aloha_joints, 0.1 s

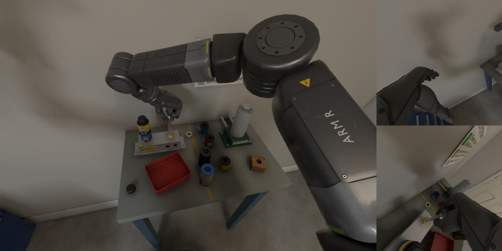R joints 119 1 -115 74 95 -102 138, 539 -45 943, 0 0 -100, 29 -96 0, 1, tips 14 36 125, 16 58 125, 7 45 63, -10 43 55, -22 42 51. L joints 120 63 -64 94 85 -104 29, 468 370 1187, 0 0 -100, -100 0 0, 96, tips 15 12 123, 21 -106 124, 4 -106 125, -13 -107 122, -28 -104 102. Torso joints 217. Base. Head -12 38. Camera 137 -15 1306, 69 -17 -70, -21 -98 3
[2.100, 1.095, -1.118, 1.638, 1.476, -1.823, 0.506, 1.00, 0.015, 0.012, 0.123, 0.021, -0.106, 0.124, 0.004, -0.106, 0.125, -0.013, -0.107, 0.122, -0.028, -0.104, 0.102, 2.084, 0.015, -2.004, 1.299, 1.656, -1.787, 2.417, 0.01, 0.014, 0.036, 0.125, 0.016, 0.058, 0.125, 0.007, 0.045, 0.063, -0.010, 0.043, 0.055, -0.022, 0.042, 0.051, 0.217, 0.000, 0.000, 0.000, -0.217, 0.663]

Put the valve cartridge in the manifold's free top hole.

[2.102, 1.093, -1.117, 1.638, 1.476, -1.825, 0.507, 1.00, 0.015, 0.012, 0.123, 0.021, -0.106, 0.124, 0.004, -0.106, 0.125, -0.013, -0.107, 0.122, -0.028, -0.104, 0.102, 2.127, 0.133, -1.990, 1.534, 1.490, -1.611, 2.163, 0.02, 0.014, 0.034, 0.125, 0.016, 0.059, 0.126, 0.007, 0.045, 0.063, -0.010, 0.043, 0.055, -0.022, 0.041, 0.052, 0.216, 0.000, 0.000, 0.000, -0.217, 0.663]
